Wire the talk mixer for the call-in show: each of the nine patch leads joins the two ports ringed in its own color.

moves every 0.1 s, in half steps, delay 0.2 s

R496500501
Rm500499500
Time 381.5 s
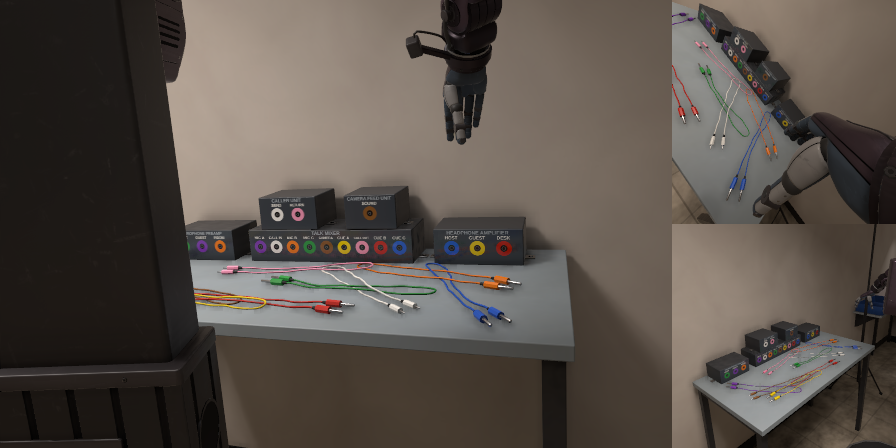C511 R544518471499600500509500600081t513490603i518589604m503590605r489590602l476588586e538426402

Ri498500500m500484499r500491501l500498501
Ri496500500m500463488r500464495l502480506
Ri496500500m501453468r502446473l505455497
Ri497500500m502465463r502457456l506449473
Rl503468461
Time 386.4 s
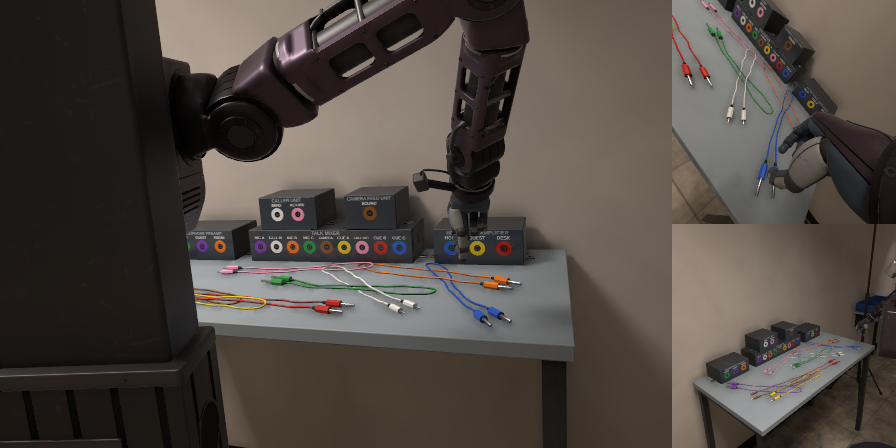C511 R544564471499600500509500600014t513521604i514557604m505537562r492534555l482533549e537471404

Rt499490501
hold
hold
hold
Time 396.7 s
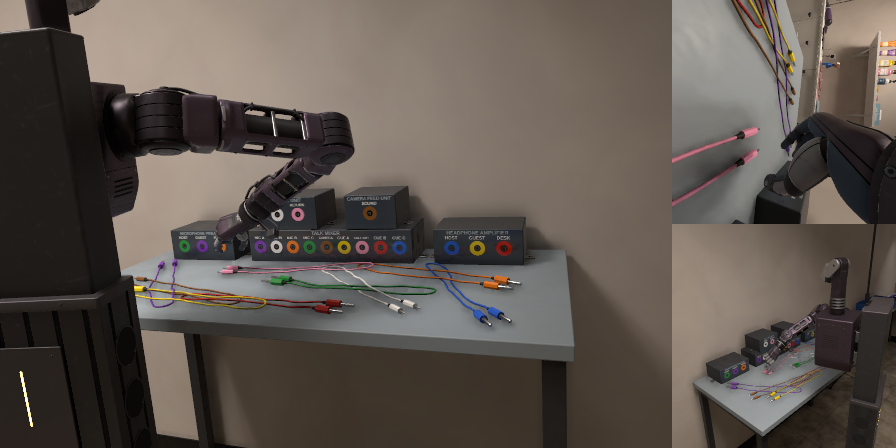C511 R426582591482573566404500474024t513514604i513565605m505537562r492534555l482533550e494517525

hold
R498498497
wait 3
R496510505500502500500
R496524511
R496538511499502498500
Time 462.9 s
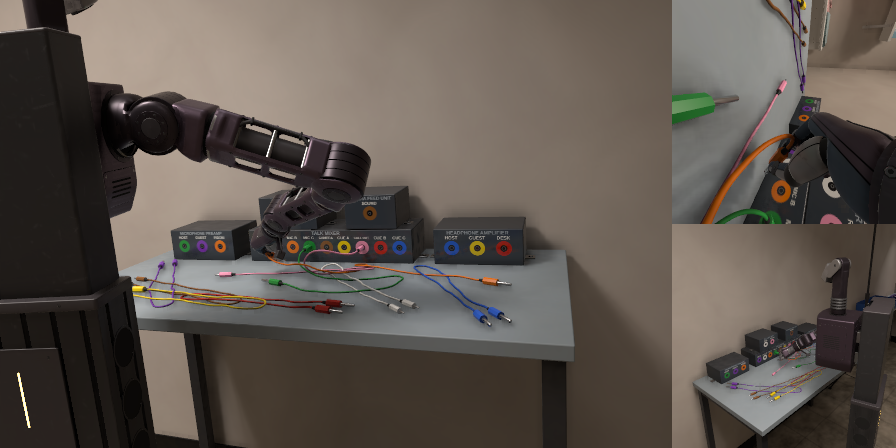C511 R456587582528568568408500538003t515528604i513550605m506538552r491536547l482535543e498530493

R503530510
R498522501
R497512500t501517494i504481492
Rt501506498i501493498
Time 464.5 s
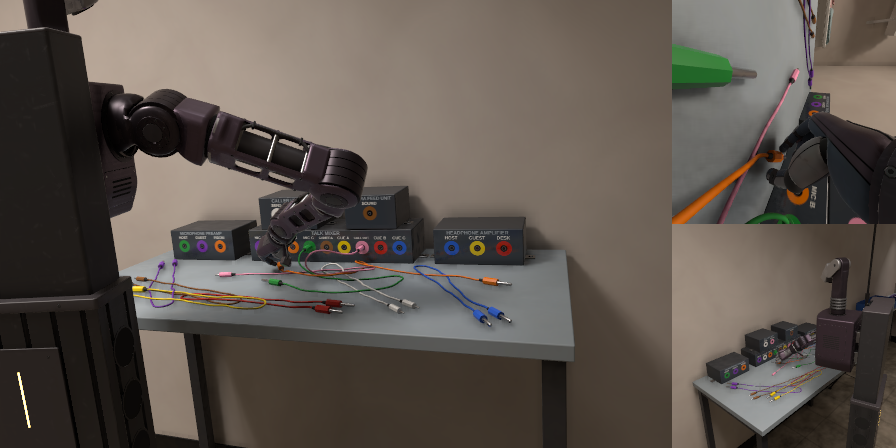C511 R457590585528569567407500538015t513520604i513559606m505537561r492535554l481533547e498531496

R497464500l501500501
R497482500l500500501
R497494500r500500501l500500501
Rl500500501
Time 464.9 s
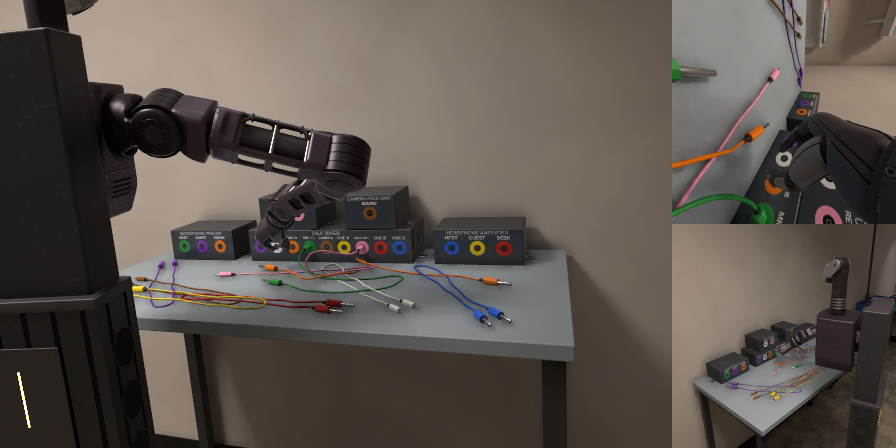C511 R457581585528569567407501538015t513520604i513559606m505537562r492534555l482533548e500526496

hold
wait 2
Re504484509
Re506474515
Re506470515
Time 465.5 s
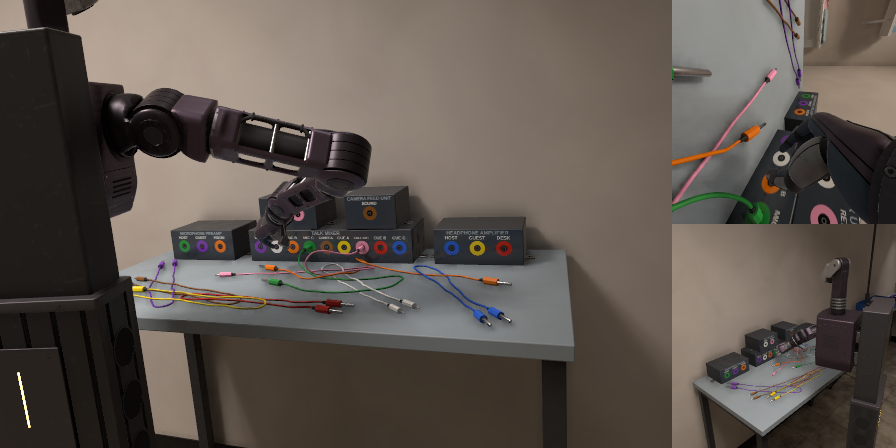C511 R457581585528569567407500538015t513520604i513559606m505537562r492534556l482533549e500525496

Re504476515
Re504476515
Re502480513
Re502478513
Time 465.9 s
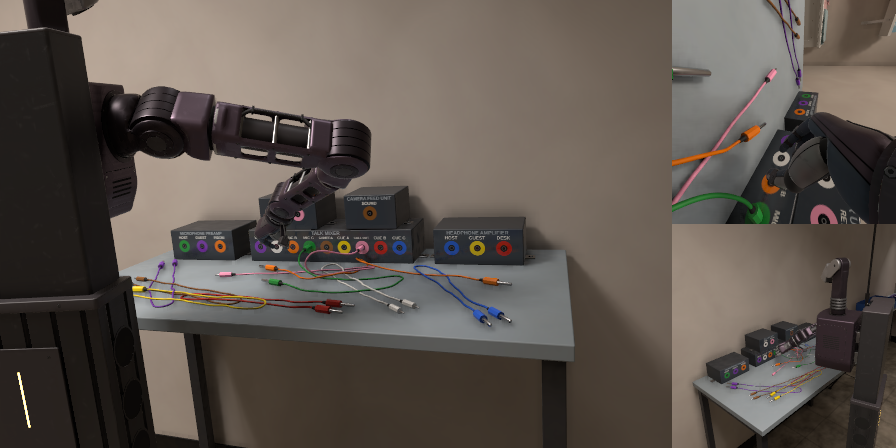C511 R457581585528569567408501538015t513520604i513559606m505537562r492534556l482533549e501520500

Re501480514
Re501480514
Re501480514
Re501478514
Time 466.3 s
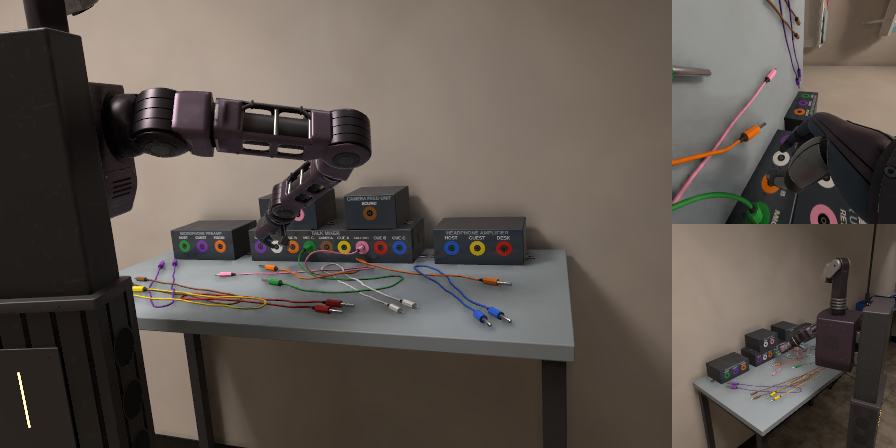C511 R457581585528569567408500538015t513520604i513559606m505537562r492534556l482533549e501515502

R496500495500498500500
R494500485500492500500
R488498467500482500500
R480498447502472499500
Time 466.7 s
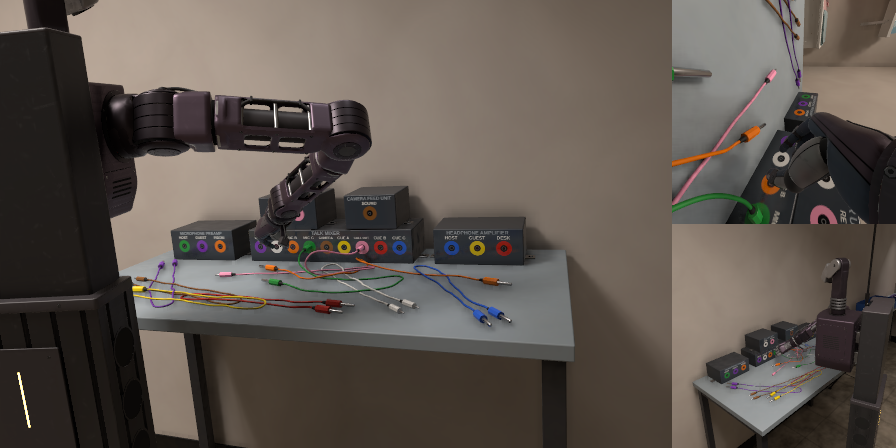C511 R457581584526569568407500536015t513520604i513559606m505537562r492534556l482533549e501513503

R476498435503466500500
R473498428503462500500
R472496426503460500500
R471498424502458499500
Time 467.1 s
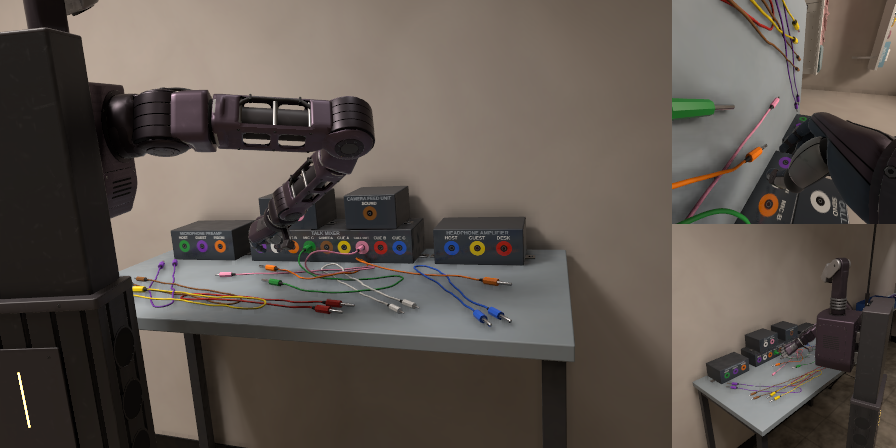C511 R452581572511568573401500514015t513520604i513559606m505537562r492534556l482533549e503511495

R473498438503458500500
R479498456503460500500
R490500487503460500500
R506502528503460500500
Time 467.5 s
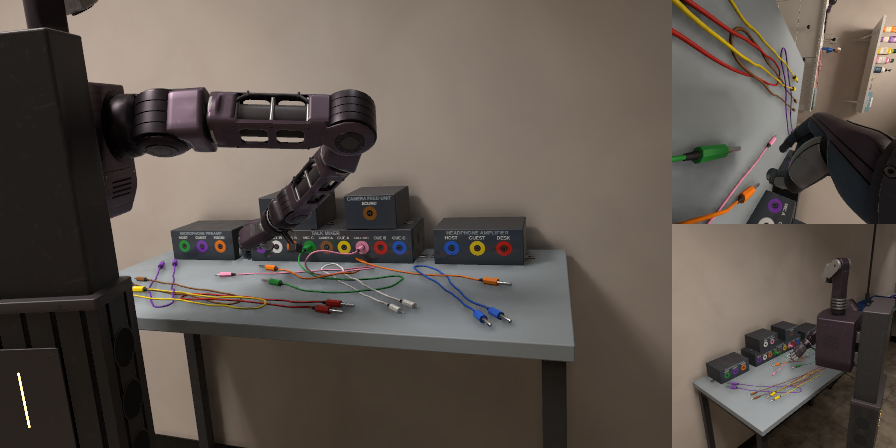C511 R446580559489566574401500485015t513520604i513559606m505537562r492534556l482533549e503509488

R517504560501460502500e493528558
R525504574501460502500
R526504575501460502500
R526502575503462500500
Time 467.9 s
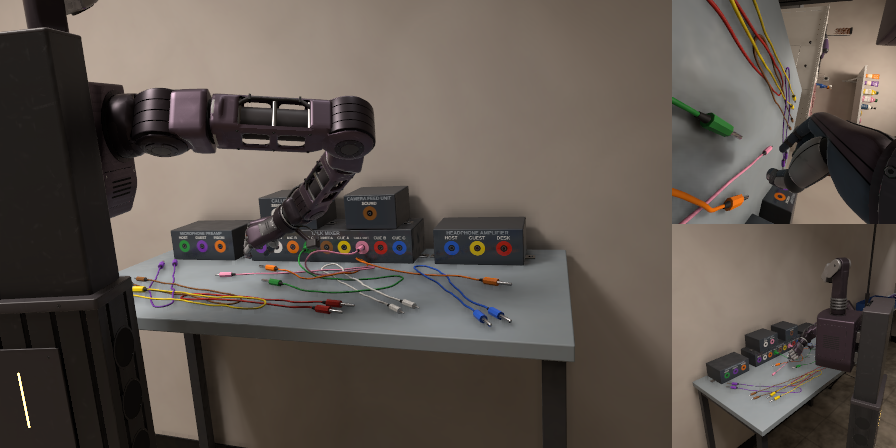C511 R449581568467565569409499458015t513520604i513559606m505537562r492534556l482533549e502513498

R521502564503466500500
R515502546503476500500
R509498528502486499500
hold
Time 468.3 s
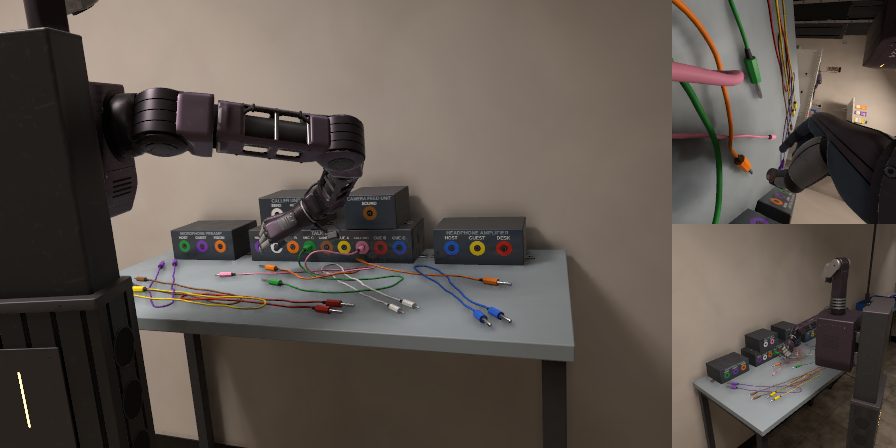C511 R453581581451563561422500437015t513520604i513559606m505537562r492534556l482533549e498519513

hold
R498500497500500500500
hold
hold
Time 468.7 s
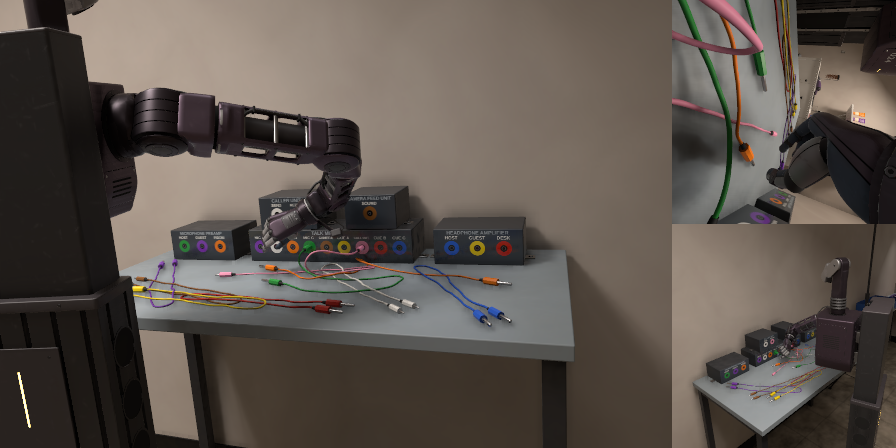C511 R454581582450563559424500435015t513520604i513559606m505537562r492534556l482533549e497520515

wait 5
R497508500
R496520501
R492536503500502500500
R492544506
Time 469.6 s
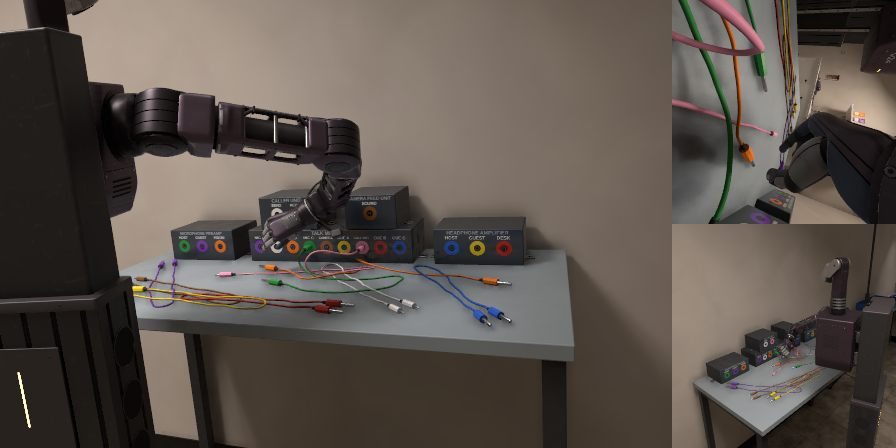C511 R453582582450563559424500435015t513520604i513559606m505537562r492534556l482533549e496521516

R492542506
R495534504
R497524500
R499514498
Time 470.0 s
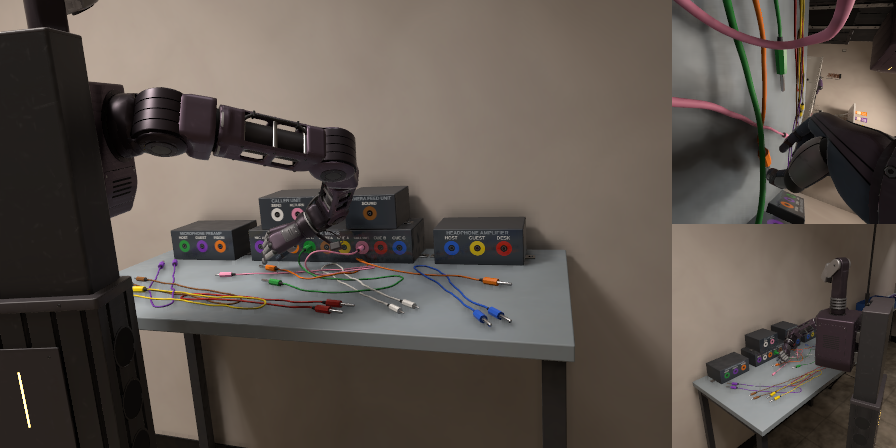C511 R452591583450563560423500436015t513520604i513559606m505537562r492534556l482533549e494525519

hold
hold
Rt499505501i500494500l500499501
Rt499503500i500495499
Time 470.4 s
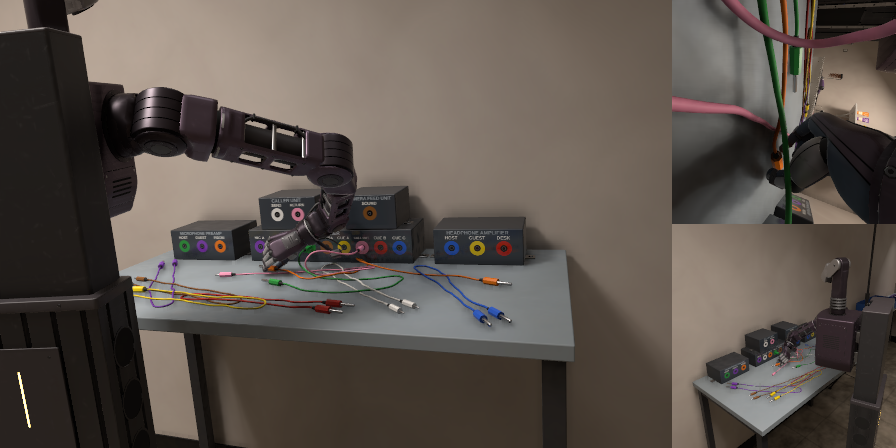C511 R452594583450563560423500436015t513520604i513559606m505537562r492534556l482533549e493526519

Rt500509498i501490497m500500499r500500498l501500499
Rt500505500i500495500m500500501r500500499l501500500
Rt500503500i500499501m500500501
Rt500502500i500499500
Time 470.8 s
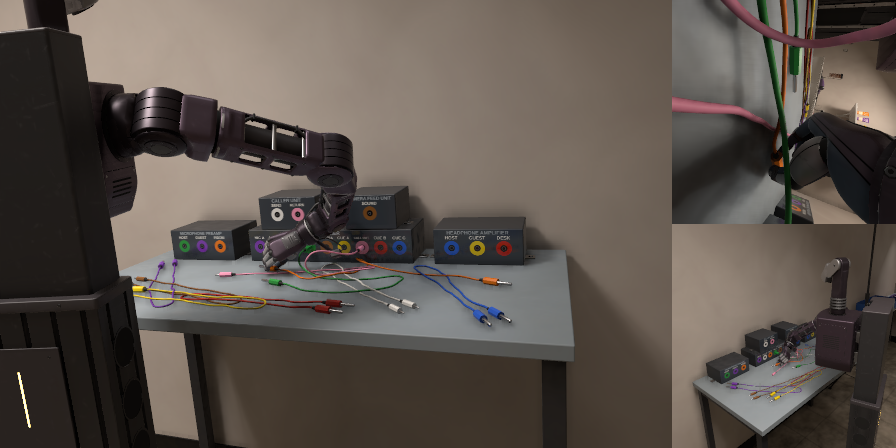C511 R452593583450563560423500436005t513526604i513551604m505537562r492534555l482533549e493526519

Rt502511496i502489495m500500498r500500498l500500498
Rt502519492i503481491m500500497
Rt502519492r500500498
R497494500t502521492i503481492m500500497r500500498l501500498
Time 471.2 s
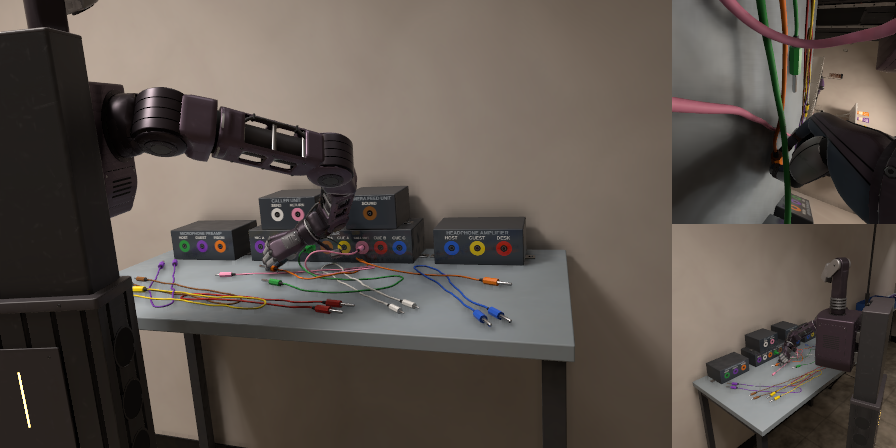C511 R452593583450563560423500436002t513528604i513550604m505537560r492534553l482533548e493526519

R497488500t503520492i504481492r500500498
R500474500m500500497r500500498l501500498
R500462500t504513496i499487495r500500498l500500498
R499462498t503507498i501493498m500500497r500500498
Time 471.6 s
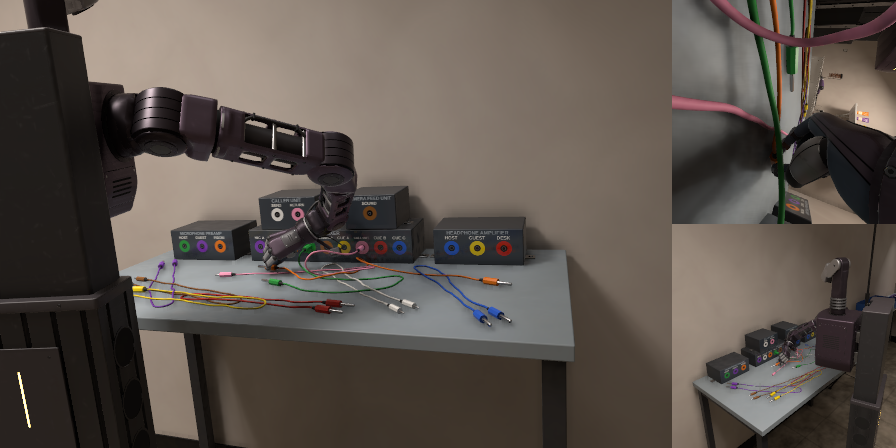C511 R452591583450563560423500436001t511529603i513550604m505537558r492534551l483533546e494525519

R499470498r500500498l500500498
R497482500i501492497m500500498r500501498l500501499
Rm500500498l500501499
Rt501509498i502490497
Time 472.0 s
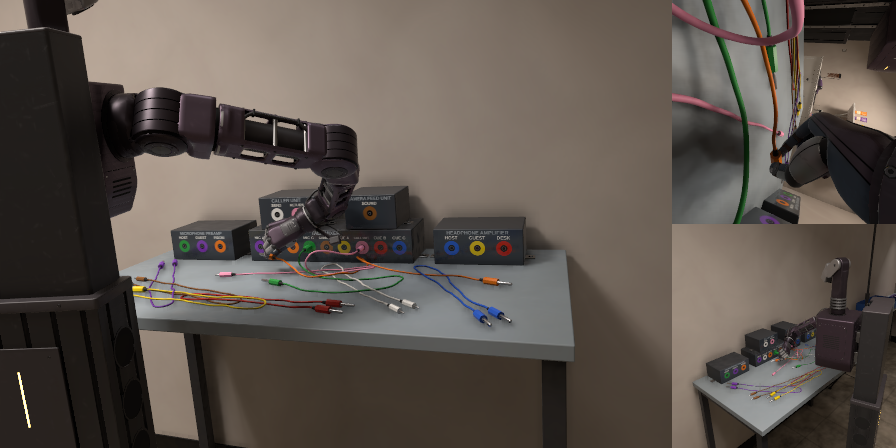C511 R452585583450563560423500436003t513528604i513551605m505537555r492534549l482533544e496522517

hold
Rm500501499r500501499l500501499
R499498498500504500500
R499496498500508500500
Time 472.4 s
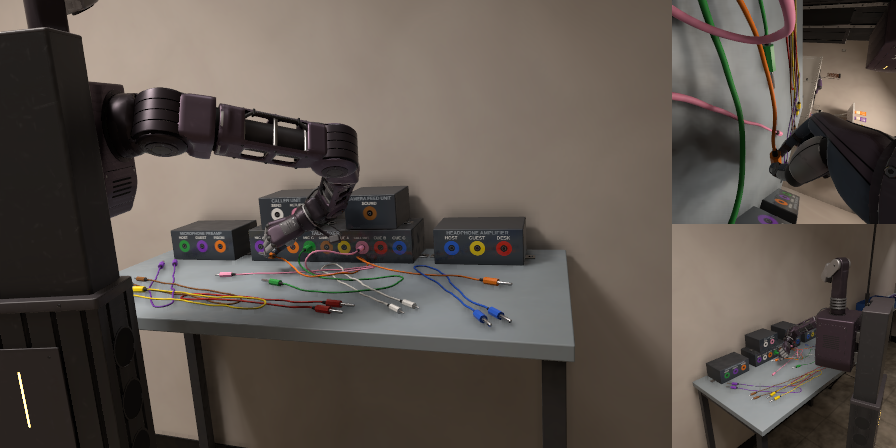C511 R452585583450563560423500436003t513528604i514550605m505537553r492535548l482534543e496522517

R499494498500518500500
R500490500500528500500
R500486500497536500500
R499486498497538500500
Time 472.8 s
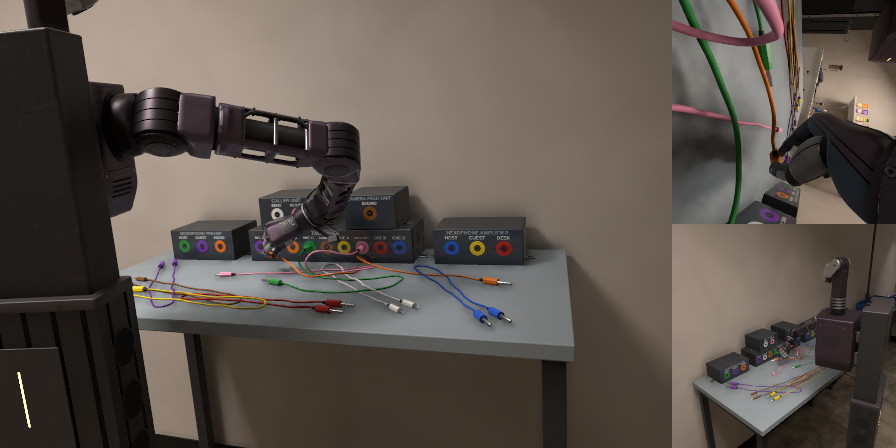C511 R453584583458563565416500446003t513528604i514550605m506538553r492535547l482535543e497521513

R497486500499540498500
R497486500500540500500
R498486501500540500500
R500488500499540498500
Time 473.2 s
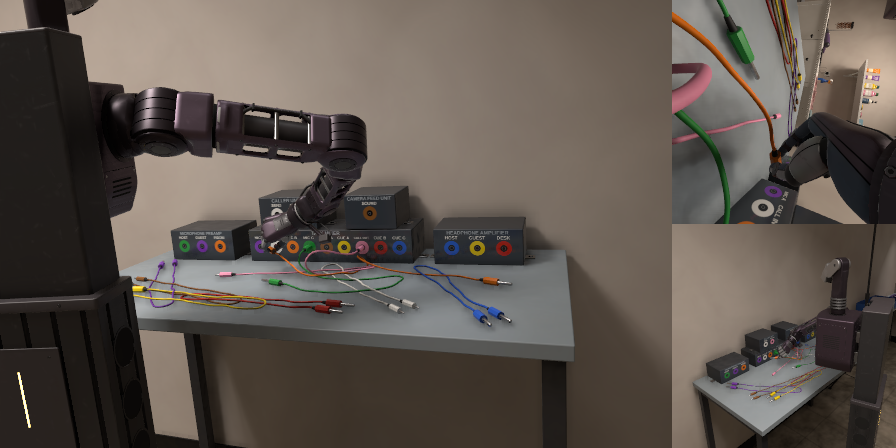C511 R453581584478564573404500471003t513528604i514550605m506538553r492535547l482535543e500517506

R501490502499540498500
R502494503498540501500
R505496506498540501500
R505500506498540501500
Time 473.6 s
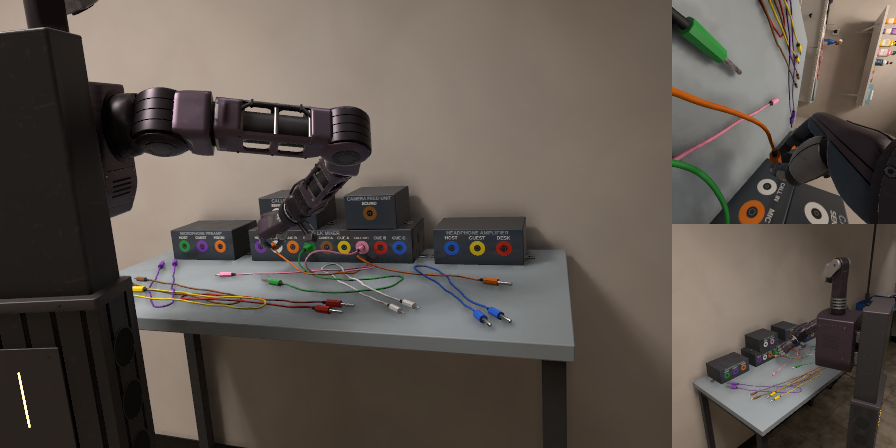C511 R455580584499565576400500499003t513528604i514550605m506538553r492535547l482535543e501515502

R503502508500538500500t500511496i501490496r499501499
R503504508499538498500t500509497i501491497
R504510509499532498500t501510496i501490496
R506520511499524498500t501509497i501491497
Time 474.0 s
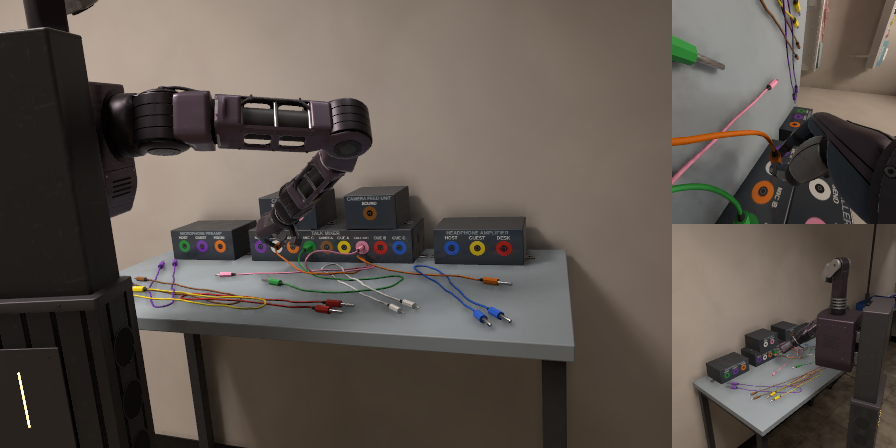C511 R457580586520566573404499527003t512528604i513550605m506538553r491536547l482535543e501511505

R506524511500514500500
R504520509
R500512507500502500500
hold
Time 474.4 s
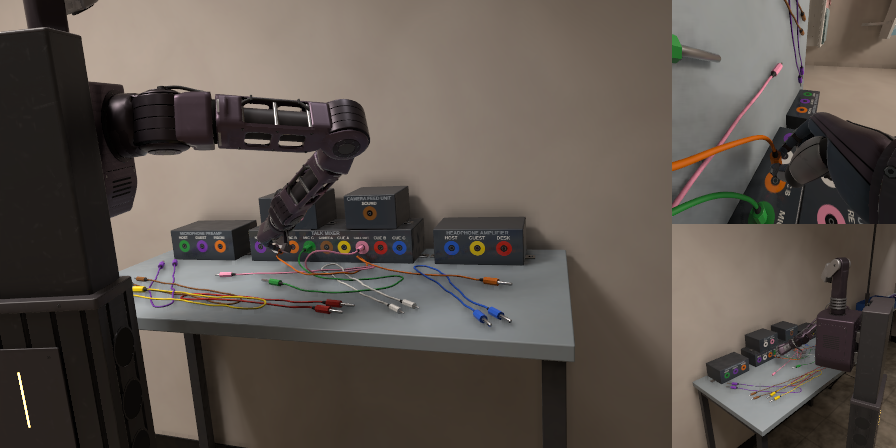C511 R458585588528566570407500538003t512528604i513550605m506538553r491536547l482535543e500513508

hold
hold
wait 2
R498498504500506500500
R499498508500512500500
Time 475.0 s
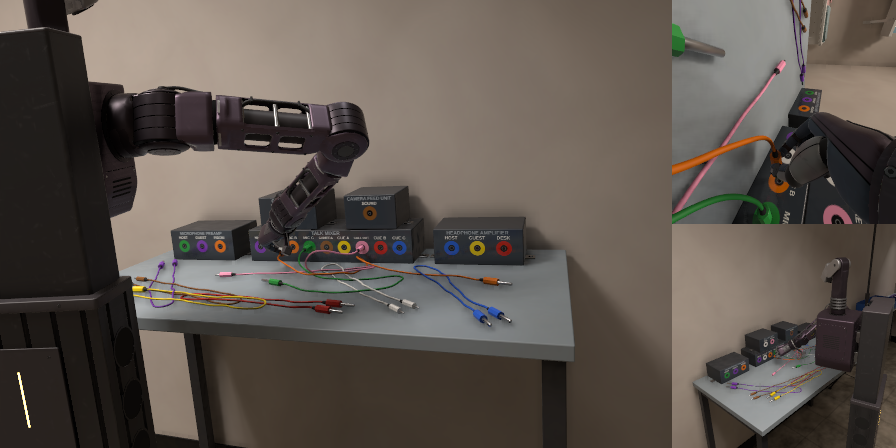C511 R459585588529566569408500539003t512528604i513550605m506538553r491536547l482535543e500513509

R501498512500512500500
R502498513
R505498516
R506498521
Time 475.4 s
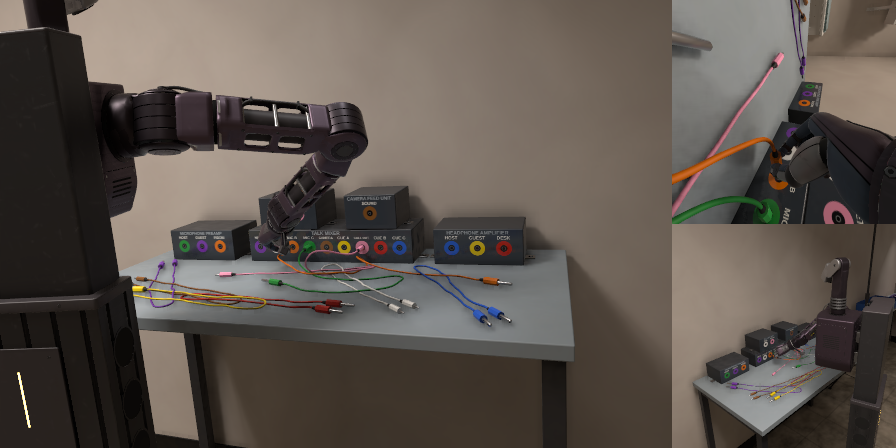C511 R459585590533566567410500544003t512528604i513550605m506538553r491536547l482535543e499513511

R504500519
R504500515
R503498510t502511497i502490497
Rt501513496i502488496
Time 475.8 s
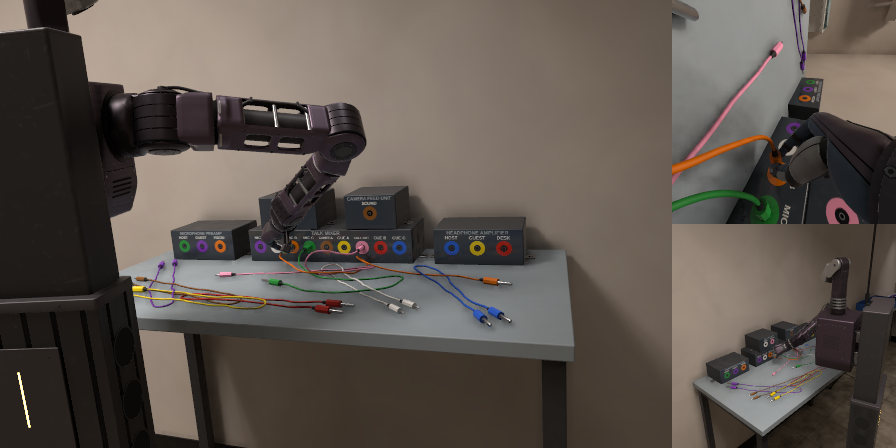C511 R460585594533566567410500544003t513528604i513550605m506538553r491536547l482535543e499514513

Rt501515495i502485494
Rt501518494i503483493
Rt502520492i504482491
Rt502522491i504480490
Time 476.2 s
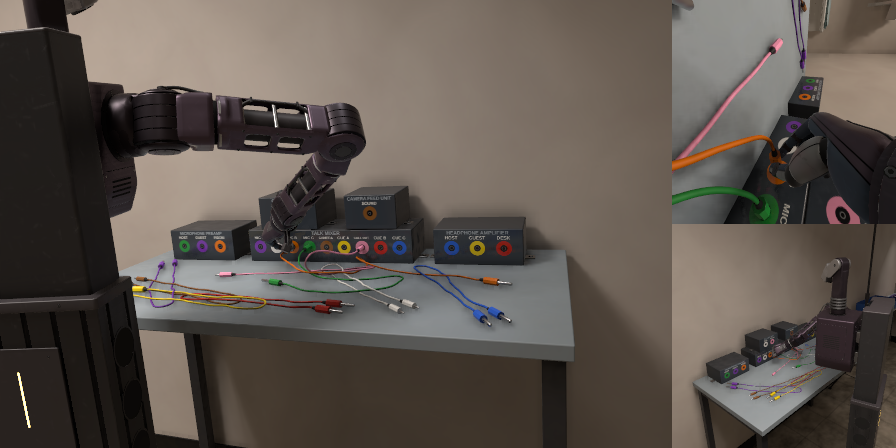C511 R461585594533566567410500544003t513528604i514549605m506538553r491536547l482535543e499514513

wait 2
Rt501511496i502490496
Rt500499500i499500500
Rt500498500i500502500
R499500498t500497500i500503500
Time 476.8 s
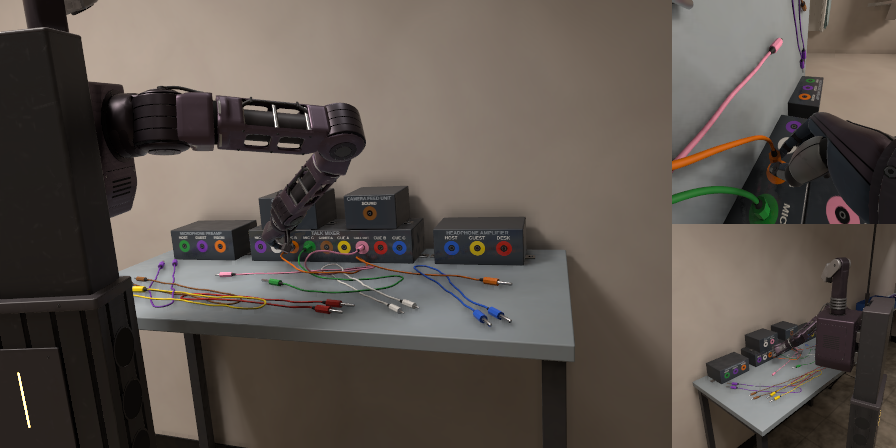C511 R461585594533566567410500544003t513528604i513549604m506538553r491536547l482535543e499514513

R497500492502496499500
R495500486502492499500
R493500480503488498500t500498500i500501500m500499502r500499502l500500501
R492500479505486496500i500502500m500500504r500499503l500499502
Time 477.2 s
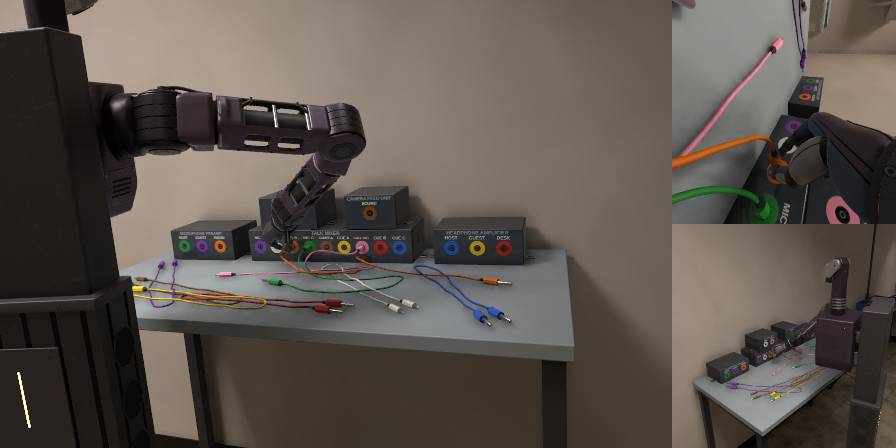C511 R460585593532566568410500543008t513525604i513552604m506538553r491536547l482535543e499514512

R494500485505490496500i500503501m500499507r500498506l500498505
R496500491
R498500497500498500500m500501503r500500503
Ri499501500m500500502r500500502l501500501
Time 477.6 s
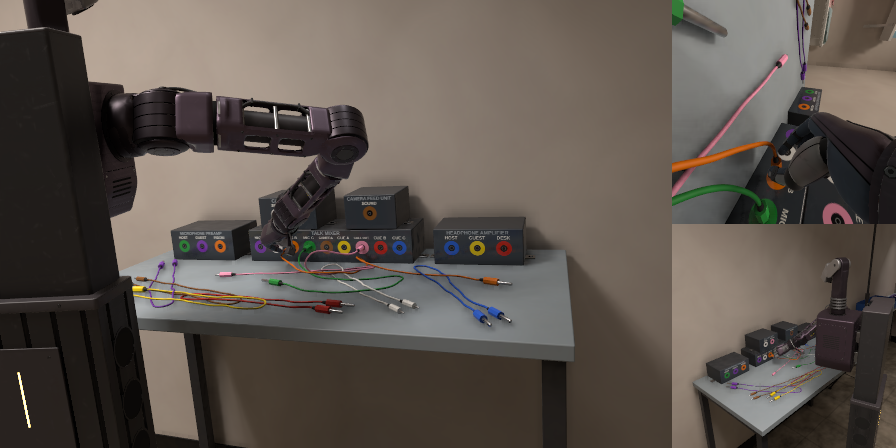C511 R459585590528563572407500536010t513523604i513555605m506537558r491534551l482533546e500515509

Rl501500501
R497498500t500504500i500495500m500499503r500499502l501500502
Ri500495500r500500502
Rt500504500i501495500
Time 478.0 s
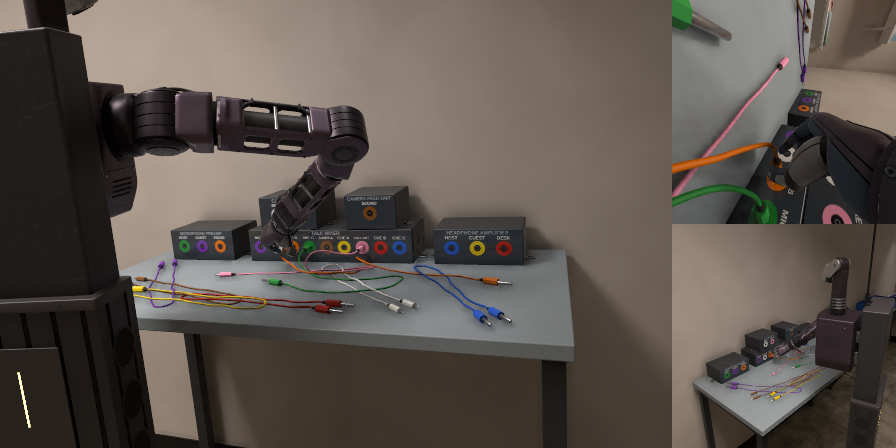C511 R459585590527563572406500535011t513523604i513556605m506537561r491534554l482533548e500515508

Rt500503500i501495500
Rt499503500
Rt500503500i500497500
Rt500501500i500498499
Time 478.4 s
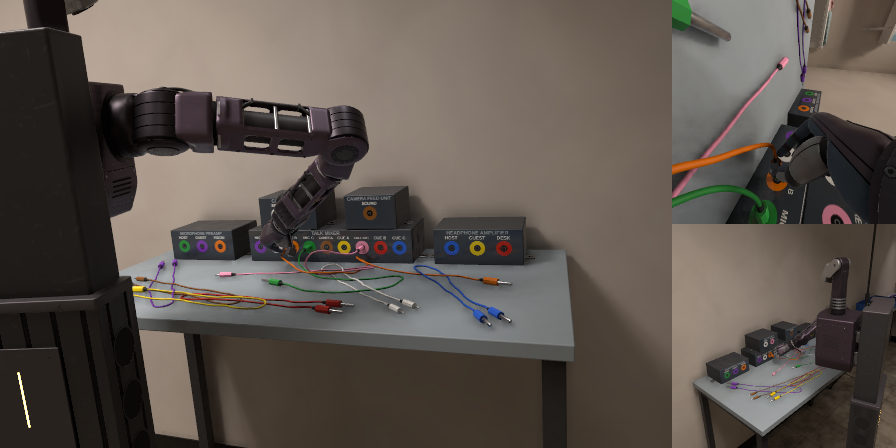C511 R459585590527563572406500535001t513528604i514549606m506536563r491534556l482533550e500515508

Rt501507498i501492497m500500499r500500499l500500499
Ri501491497m500500497r500500497l500500498
R501500504i501493498
R503500508m500500497l501500498
R506500515t500507498i501493498m500500497r500500498l501501498
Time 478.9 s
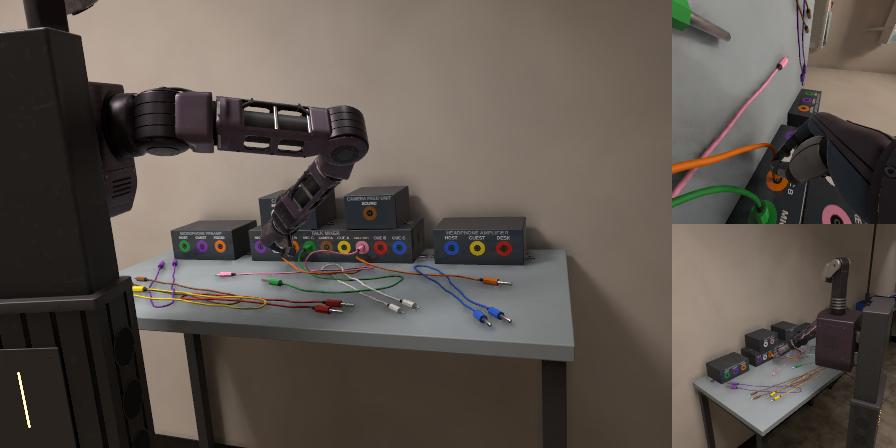C511 R459585590527563572406500535000t513531604i514545605m506536560r491534553l482533548e500515509

R510500520t500508497i501492497r500500498
R511500524t501509497i502490496m500500497r500500498l500500498
R514500529t501511497i502489496r500500498l500500498
R515502534t501512496i502489495m500500498
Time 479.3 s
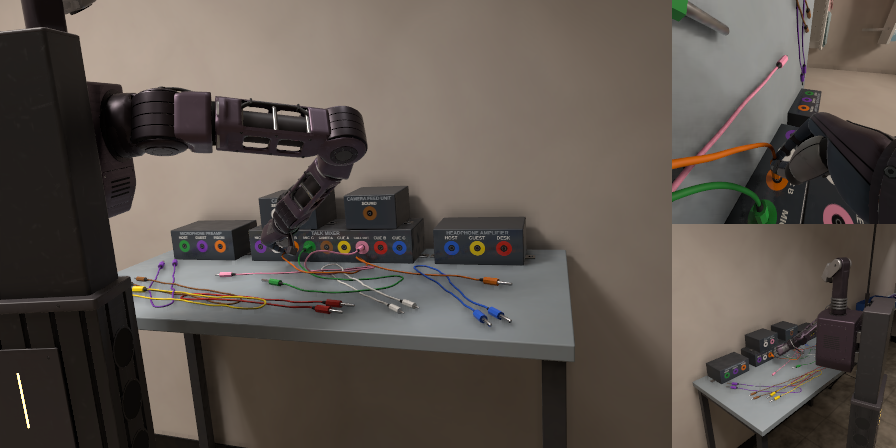C511 R460585591526564572406500534000t514531604i515544605m506536557r492534551l482533546e499515509

R518504534t500513495i502487494m500501498r500501498l500501499
R517504530t500514495i502485494l500501499
R517504530t500513495i501486494
R515506526t498506497i498491496m500500501r500500501l500500501
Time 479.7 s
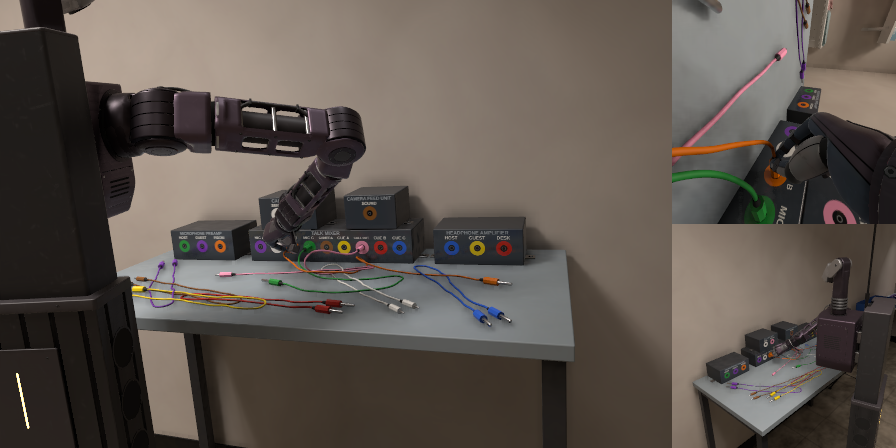C511 R461585594526564572406500534000t515533603i517546605m506537555r492535549l482534544e499516511

R514506525t498496500i497503499m500500505r500498503
R510508517t496489501i496510500m500499507r500499505l500499505
R508504514t498487502i498512501m500499506l500499503
R502504506t497487502i497513501r500501503
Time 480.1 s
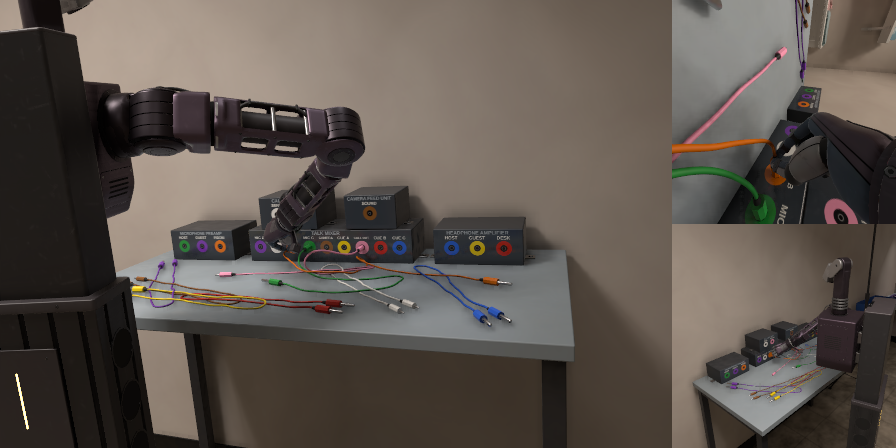C511 R461585594526564572406500534000t515531603i515548604m506537559r492533552l482534546e499516511

R496504498t499494501i497511501r500500502l500500501
R489500488t499499500i498502500
R490496487t500501500i500498500l501500501
R494498492l501500501
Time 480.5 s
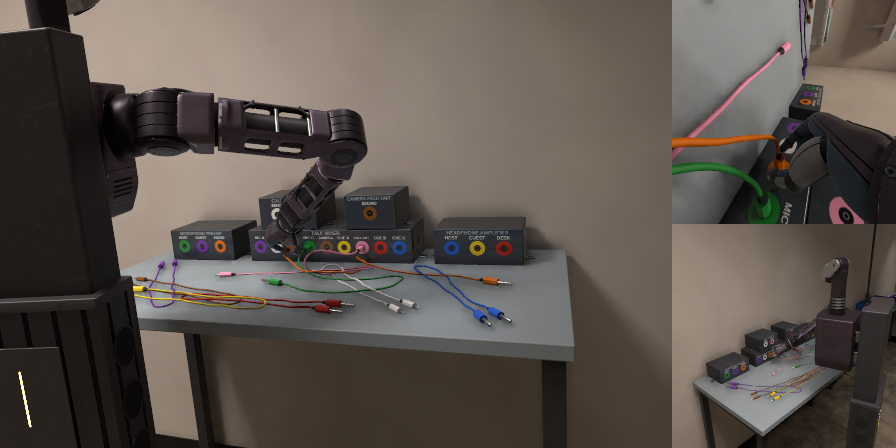C511 R461586595527563572406500535017t512519605i512561605m506536562r492534555l482533549e499516511

hold
Rl500500501
hold
hold
R494490492t500493500i500507500
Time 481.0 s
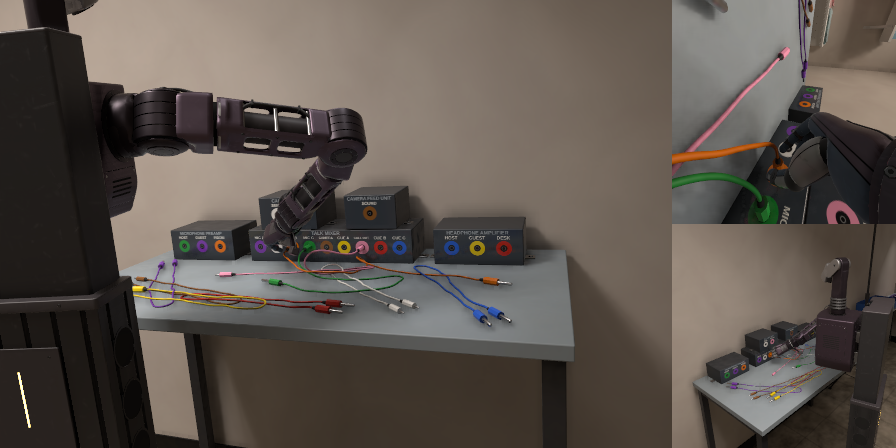C511 R461586593527563572406500535014t512520605i513558605m506536562r492533555l482533550e499516510

R491480484
R480470473500494500500
R466468465498486501500
R452476466496476501500
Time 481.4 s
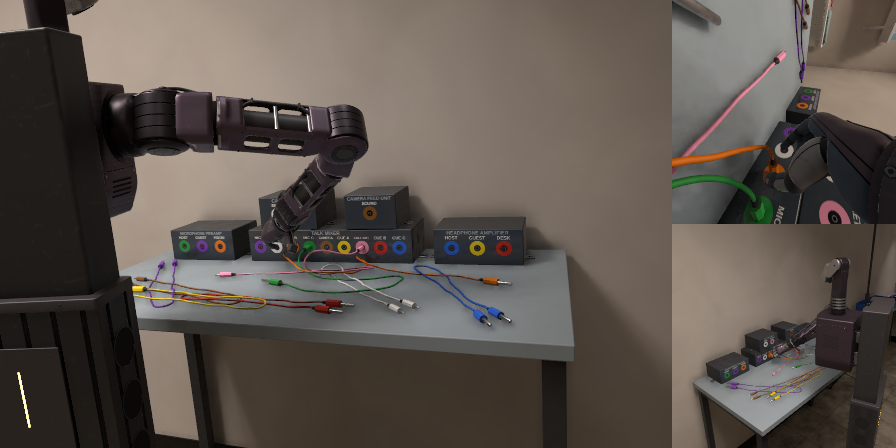C511 R459582591526563573406500534023t512514605i513565605m506536562r492533555l482533550e500513508

R440486470493468500500
R434492475493464500500
R429496476491460502500
R428500474491460502500
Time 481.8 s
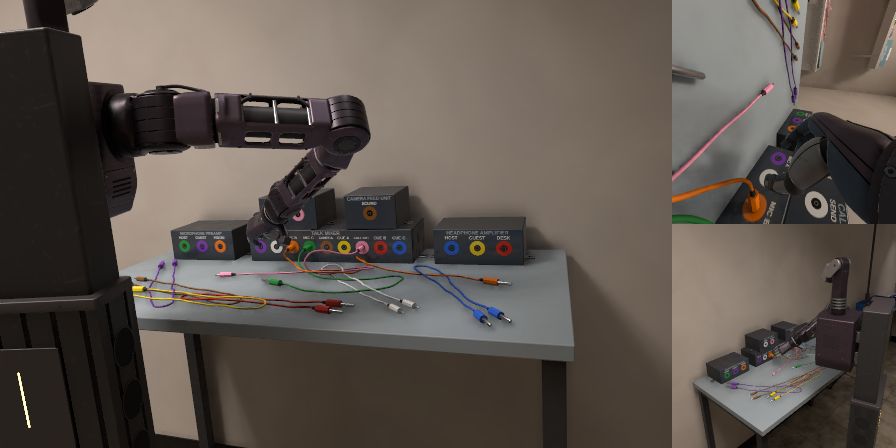C511 R447579584511566574401501515024t512514605i513565605m506536562r492533555l482533550e500510509

R429502476490460500500
R432504476492462499500
R437506480492464499500
R450506483494472499500
